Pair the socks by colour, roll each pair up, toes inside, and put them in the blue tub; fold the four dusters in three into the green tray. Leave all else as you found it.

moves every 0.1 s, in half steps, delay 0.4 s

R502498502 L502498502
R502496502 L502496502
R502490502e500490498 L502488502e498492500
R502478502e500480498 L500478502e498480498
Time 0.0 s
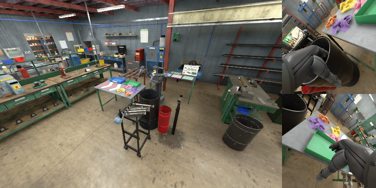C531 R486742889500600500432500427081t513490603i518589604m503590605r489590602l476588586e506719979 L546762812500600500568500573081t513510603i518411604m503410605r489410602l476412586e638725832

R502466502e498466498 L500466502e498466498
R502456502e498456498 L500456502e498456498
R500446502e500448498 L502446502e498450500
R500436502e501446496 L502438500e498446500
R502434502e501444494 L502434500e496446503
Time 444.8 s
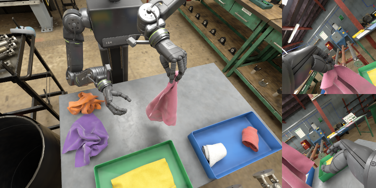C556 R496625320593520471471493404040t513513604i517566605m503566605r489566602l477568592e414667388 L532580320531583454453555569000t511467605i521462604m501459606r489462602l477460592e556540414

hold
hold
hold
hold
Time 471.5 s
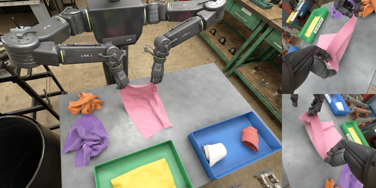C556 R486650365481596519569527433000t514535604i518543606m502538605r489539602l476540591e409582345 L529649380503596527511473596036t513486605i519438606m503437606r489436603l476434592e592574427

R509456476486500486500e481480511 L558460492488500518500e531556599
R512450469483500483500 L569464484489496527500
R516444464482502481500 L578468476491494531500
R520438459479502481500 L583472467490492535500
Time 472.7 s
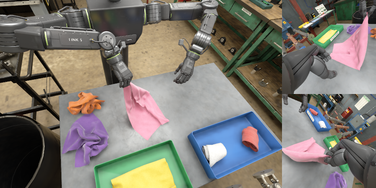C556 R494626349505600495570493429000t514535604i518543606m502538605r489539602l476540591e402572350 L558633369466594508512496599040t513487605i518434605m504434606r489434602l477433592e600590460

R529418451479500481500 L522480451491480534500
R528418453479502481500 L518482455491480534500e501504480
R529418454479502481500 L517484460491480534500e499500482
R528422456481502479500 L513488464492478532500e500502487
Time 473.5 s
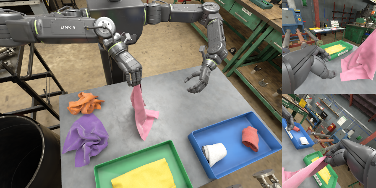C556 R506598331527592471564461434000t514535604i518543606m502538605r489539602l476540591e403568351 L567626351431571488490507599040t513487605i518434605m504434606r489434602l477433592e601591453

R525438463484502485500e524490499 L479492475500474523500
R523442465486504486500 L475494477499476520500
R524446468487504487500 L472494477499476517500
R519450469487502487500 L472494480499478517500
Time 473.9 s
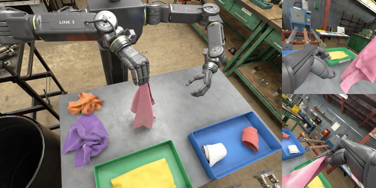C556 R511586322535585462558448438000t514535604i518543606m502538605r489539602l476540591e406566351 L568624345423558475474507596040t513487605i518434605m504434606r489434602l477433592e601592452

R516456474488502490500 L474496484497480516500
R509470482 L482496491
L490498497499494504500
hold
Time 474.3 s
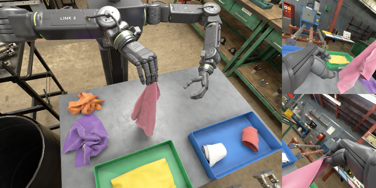C556 R516576316541579455553439441000t514535604i518543606m502538605r489539602l476540591e410565351 L564623340421548463459503591040t513487605i518434605m504434606r489434602l477433592e601590450

hold
R497498503500500497500
hold
hold
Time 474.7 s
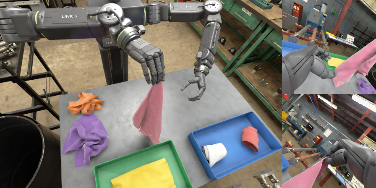C556 R519570312544575450550434444000t513535604i518543606m502538605r489539602l476540591e413564351 L561622337421542456451500587040t513487605i518434605m504434606r489434602l477433592e600586448

hold
hold
hold
R496498502 L495496503
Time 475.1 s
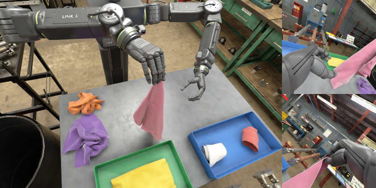C556 R519570312544574450549433444000t513535604i518543606m502538605r489539602l476540591e413564350 L561622337421542456451500587040t513487605i518434605m504434606r489434602l477433592e600586448

hold
R495498503
hold
R496498502
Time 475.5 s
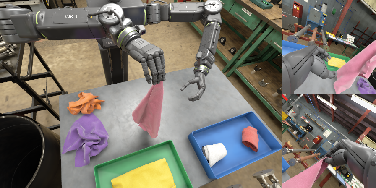C556 R519570312545574450549433444000t513535604i518543606m502538605r489539602l476540591e413564350 L561622337421542456451500587040t513487605i518434605m504434606r489434602l477433592e600586448

hold
hold
hold
hold
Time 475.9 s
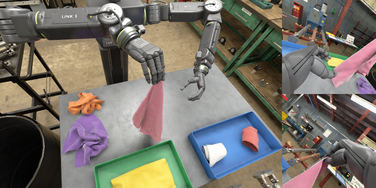C556 R519570312545574450549433444000t513535604i518543606m502538605r489539602l476540591e412564351 L561622337421542456451500587040t513487605i518434605m504434606r489434602l477433592e600586448

hold
hold
hold
hold
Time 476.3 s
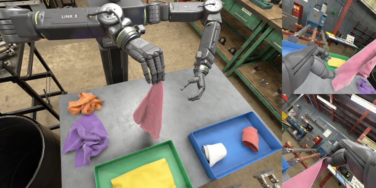C556 R519569312545574450549433444000t513535604i518543606m502538605r489539602l476540591e412564351 L561622337421542456451500587040t513487605i518434605m504434606r489434602l477433592e600586448

hold
hold
hold
hold
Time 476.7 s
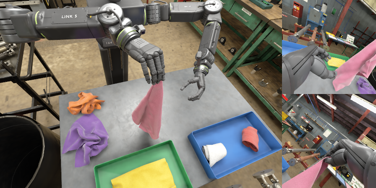C556 R519569312545574450549433444000t513535604i518543606m502538605r489539602l476540591e412564351 L561622337421542456451500587040t513487605i518434605m504434606r489434602l477433592e600586448

hold
hold
hold
hold
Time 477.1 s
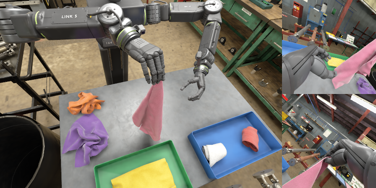C556 R519569312545574450549433444000t513535604i518543606m502538605r489538602l476540591e412564351 L561622337421542456451500587040t513487605i518434605m504434606r489434602l477433592e600586448

hold
hold
hold
hold
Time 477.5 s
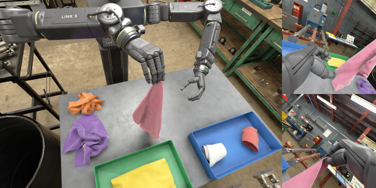C556 R519569312545574450549433444000t513535604i518543606m502538605r489539602l476540591e412564351 L561622337421542456451500587040t513487605i518434605m504434606r489434602l477433592e600586448

hold
hold
hold
hold
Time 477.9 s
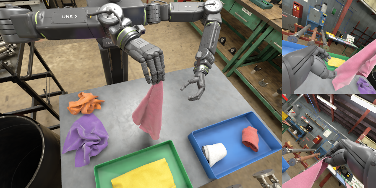C556 R519569312545574450549433444000t513535604i518543606m502538605r489539602l476540591e412564351 L561622337421542456451500587040t513487605i518434605m504434606r489434602l477433592e600586448

hold
hold
hold
hold
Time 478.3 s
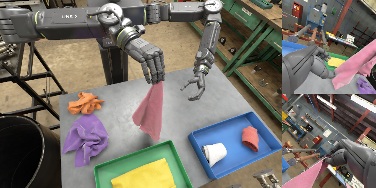C556 R519569312545574450549433444000t513535604i518543606m502538605r489539602l476540591e412564351 L561622337421542456451500587040t513487605i518434605m504434606r489434602l477433592e600586448

hold
hold
hold
hold
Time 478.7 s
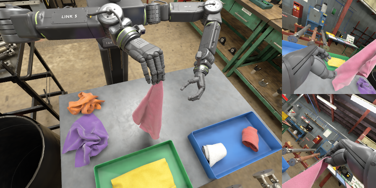C556 R519569312545574450549433444000t513535604i518543606m502538605r489539602l476540591e412564351 L561622337421542456451500587040t513487605i518434605m504434606r489434602l477433592e600586448

hold
hold
hold
hold
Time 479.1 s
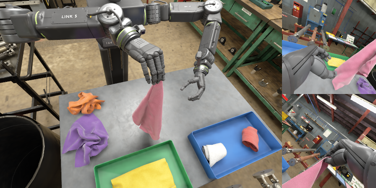C556 R519569312545574450549433444000t513535604i518543606m502538605r489539602l476540591e412564351 L561622337421542456451500587040t513487605i518434605m504434606r489434602l477433592e600586448

L496498502e501508498
Le503518500
Le505530504
Le505534504
Le505542507
Le505546504
Le505548504
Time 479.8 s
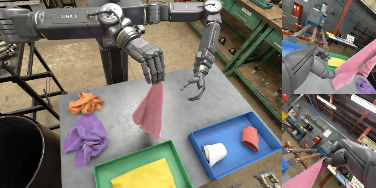C556 R519569312545574450549433444000t513535604i518543606m502538605r489539602l476540591e412564350 L561622337421542456451500587040t513487605i518434605m504434606r489434602l477433592e600588448

Re503500500 Le500548503
Le499546502
Le497548500
Le497550503
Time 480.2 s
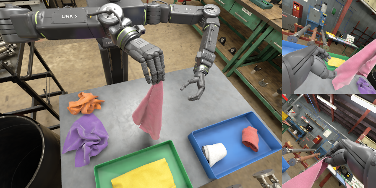C556 R519569312545574450549433444000t513535604i518543606m502538605r489539602l476540591e412564350 L561622337421543456451500587040t513487605i518434605m504434606r489434602l477433592e601595450

Le496552502
Le494554501
Le491558495
Le488562493
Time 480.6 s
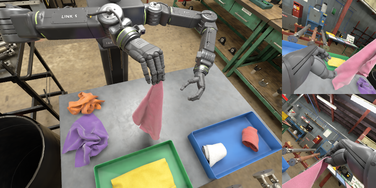C556 R519570312544574450549433444000t513535604i518543606m502538605r489539602l476540591e412564351 L561622337421543456451500587040t513487605i518434605m504434606r489434602l477433592e601601450

Le483570492
Le479576488
Le471586482
L493498505499494502500t500499500i500501500m500501500r500501500e472576490
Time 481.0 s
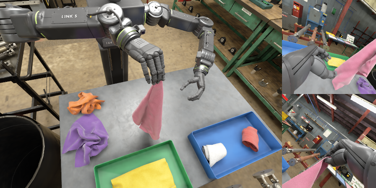C556 R519569312545574450549433444000t513535604i518543606m502538605r489539602l476540591e412564351 L561622337421543456451500587040t513487605i518434605m504434606r489434602l477433592e600610450

L486496514496486505500e481550508
L474494523494478508500e490528522
L466494529491474508500e490526528
L459494531490472510500
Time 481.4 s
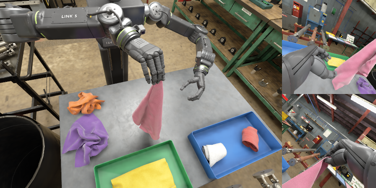C556 R519570312545574450549433444000t513535604i518543606m502538605r489539602l476540591e412564351 L561622337421543456451500587040t513487605i518434605m504434606r489434602l477433592e597623449

L454494532488468511500
L449494528487466513500
L447494527487462513500
L447494521484460513500
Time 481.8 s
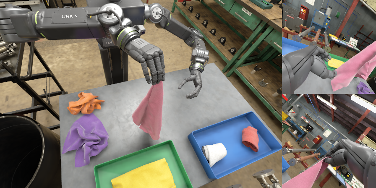C556 R519570312545574450549433444000t513535604i518543606m502538605r489539602l476540591e412564351 L558622340425539447442500582039t513486605i518435605m504435606r489435602l477433592e594630452

L445496517484458513500
L443498510484458513500
L442500505484458513500e379592449
L440500498484458513500e371580447
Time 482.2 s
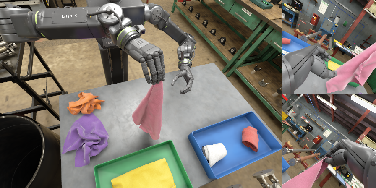C556 R519569312545574450549433444000t513535604i518543606m502538605r489539602l476540591e412564351 L550621344435530430427501569038t513486605i518435605m504435606r489435602l477433592e587642454

L438500494484458513500e364566449
L437502493486460512500e363554454
L436502490484462510500e368540460
L439502489485464509500
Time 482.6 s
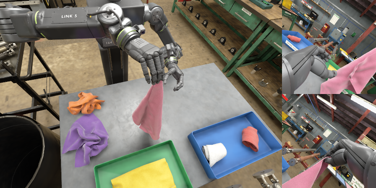C556 R519569312544574450549433444000t513535604i518543606m502538605r489539602l476540591e412564351 L542620346453518414412501548038t513486605i518435605m504435606r489435602l477433592e569660447

L442502489485466509500
L448502489487470507500
L452502490489474507500
L463502491491480505500
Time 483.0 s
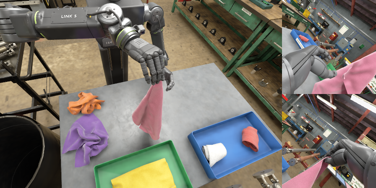C556 R518570312545574450549433444000t513535604i518543606m502538605r489539602l476540591e412564351 L533620344474507404403497526038t513486605i518435605m504435606r489435602l477433592e547670440

L478500495
hold
hold
L502498504500500500500
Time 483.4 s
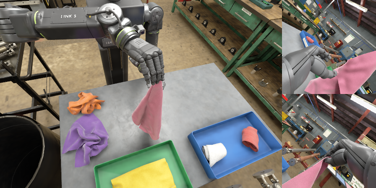C556 R518569312545574450549433444000t513535604i518543606m502538605r489539602l476540591e412564351 L524621342493499400400494507038t513486605i518435605m504435606r489435602l477433592e528672435

hold
hold
hold
hold
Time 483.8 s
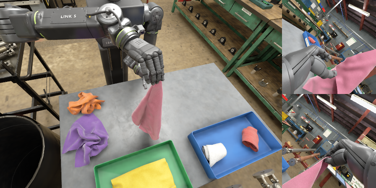C556 R518570312545574450549433444000t513535604i518543606m502538605r489539602l476540591e412564351 L522621341498497400400492502038t513486605i518435605m504435606r489435602l477433592e524672434

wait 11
L502500491
L504500480e508494478
L505500465e519490464
L507498459e521488461
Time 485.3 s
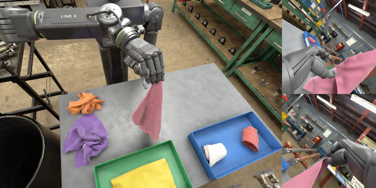C556 R518569312545574450549433444000t513535604i518543606m502538605r489538602l476540591e412564351 L522621341498497400400493502038t513486605i518435605m504435606r489435602l477433592e524672434

L507498457e515486463
L508498458e508486465
L506498461e511486468
L505498468e517488470
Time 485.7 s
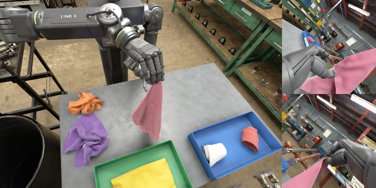C556 R518569312545574450549433444000t513535604i518543606m502538605r489539602l476540591e412564351 L522621337498497400400493502038t513486605i518435605m504435606r489435602l477433592e525671431

L504498480
hold
hold
hold
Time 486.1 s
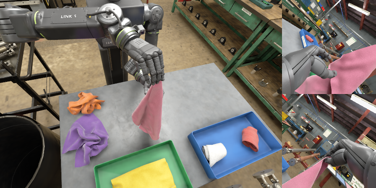C556 R518569312545574450549433444000t513535604i518543606m502538605r489539602l476540591e412564351 L523621329498496400400493502038t513486605i518435605m504435606r489435602l477433592e527669425

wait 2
L503500503
hold
L503500503
hold
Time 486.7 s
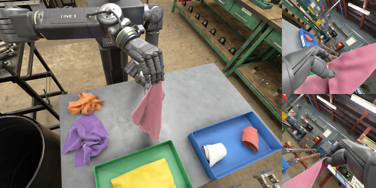C556 R518569312545574450549433444000t513535604i518543606m502538605r489539602l476540591e412564351 L524621327498497400400493502038t513486605i518435605m504435606r489435602l477433592e529668422

hold
Lt500498500i500502500m500503500r500502500l500503500
Lt500495500i500505500m500506500r500505500l500506500
Lr500505500
Lt500495500i500505500m500506500r500505500l500506500
Lt500495500i500505500m500506500r500505500l500505500
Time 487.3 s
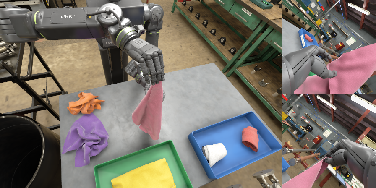C556 R518569312545574450549433444000t513535604i518543606m502538605r489539602l476540591e412564351 L524621327498497400400493502038t513486605i518435605m504435606r489435602l477433592e529668423

Lt500495500i500505500m500506500r500505500l500505500
Lt500495500i500505500m500506500r500505500l501505500
Lt500495500i500505500m500506500r500505500l501505500
Lt500495500i500505500m500506500r500505500l500505500
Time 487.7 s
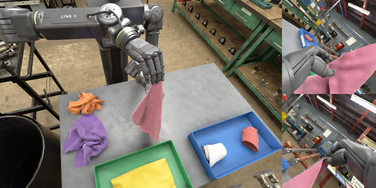C556 R518569312545574450549433444000t513535604i518543606m502538605r489539602l476540591e412564351 L524621327498497400400493502026t513481605i518441605m504442606r489441602l476440592e529668423

Lt500495500i500505500m500506500r500505500l500505500
Lt500494500i500505500m500506500r500505500l500505500
Lt500494500i500505500m500506499r500505500l500505500
Lt500494500i500505500m500506499r500505500l500505500
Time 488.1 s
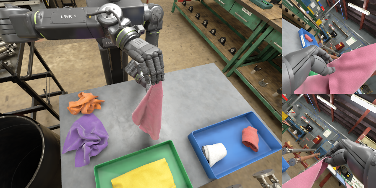C556 R518569312545574450549433444000t513535604i518543606m502538605r489538602l476540591e412564351 L524621327498497400400493502013t513474605i518448605m504450606r489447602l477446592e529668423

Lt500494500i500505500m500506500r500505500l500505500
Lt500493499i500506499r500506500l500505500
Lt500492499i500508498r500506500l500505500
Lt500490497i499505498m500504497
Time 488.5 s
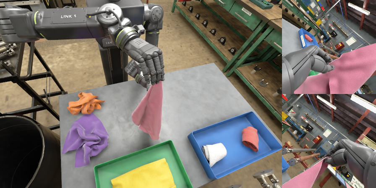C556 R518569312545574450549433444000t513535604i518543606m502538605r489539602l476540591e412564351 L524621327498497400400493502000t513468605i518453606m504457606r489454602l477453592e529668423

Lt501483495i499508497m500506496
Lt501475491i498513495m500508495
Lt502473491
hold
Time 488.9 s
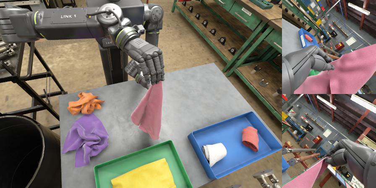C556 R518569312545574450549433444000t513535604i518543606m502538605r489539602l476540591e412564351 L524621327498497400400493502000t513469607i519455606m504458607r489461603l476459592e529668423

hold
Li498513495
hold
hold
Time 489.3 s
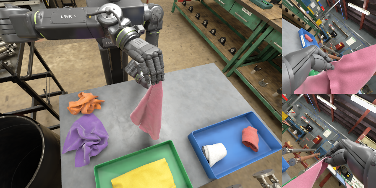C556 R518569312545574450549433444000t513535604i518543606m502538605r489539602l476540591e412564351 L524621327498497400400493502000t512468606i518456606m501458607r489462602l477460592e529668423

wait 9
R499502502 L510496503502502491500
R496504499 L520494504505506484500
R494506495 L529492503508508478500
R495506493 L532490502507510475500
R493506492497498500500 L533488504509512473500
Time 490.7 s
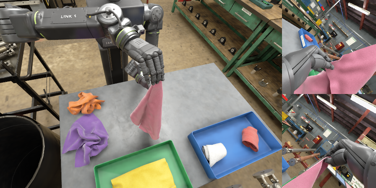C556 R518570312545574450549433444000t513535604i518543606m502538605r489539602l476540591e412564351 L524621327498497400400493502000t512468606i517456606m501458607r489462602l477460592e529668423

R493508492 L534486502508512471500
R491508492 L536482503509512469500e575482506
R491508492498500499500 L537482502511512468500e580476506
R491508492 L538480500511514468500m503509496
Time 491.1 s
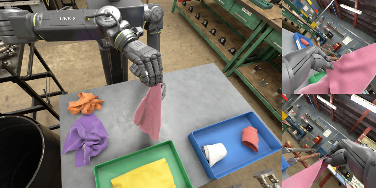C556 R517571310545574450549433444000t513535604i518543606m502538605r489539602l476540591e411565350 L529620327493502400400506507000t512467606i517456606m501458607r489462602l477460592e536668424

R490510490 L538480497510514465500
R490510490498500499500 L538476497512516463500
R489510488498498499500 L535474498513516462500
R489510488 L537472496513516462500
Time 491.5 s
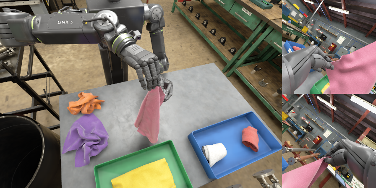C556 R516572309545574450549432445000t513535604i518543606m502538605r489539602l476540591e410567350 L535618327487510401404523515000t511467606i517456606m501458607r489462602l477460592e548665425

R489510488498498499500 L535470495513516462500
R489510488 L536466493513516459500e585432507
R488512490 L536464493513516459500e583424505
R488512490498500499500 L535462492513516459500
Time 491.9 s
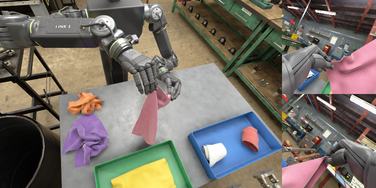C556 R514574306546573449549432446000t513535604i518543606m502538605r489539602l476540591e408569349 L541614326481520404413542526000t512468606i517456606m503458607r489462602l477460592e561659426

R489512488 L530460491514518460500
R487510487498498499500 L527458489514518460500
R487510487498498499500 L524456489514516460500
R486510489 L521456486514516460500
